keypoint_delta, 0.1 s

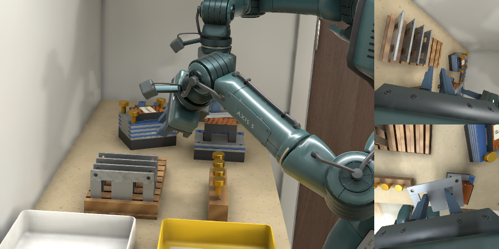R 75 400 1337, 1 100 0, -27 0 96, 40. L -25 390 1145, -37 68 64, 7 -66 75, 17. Base. Camera 553, 2 32 95, 100 -5 0

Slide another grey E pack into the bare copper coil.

R507509543478500510524500489 L478496531486544446487525433 B500500500
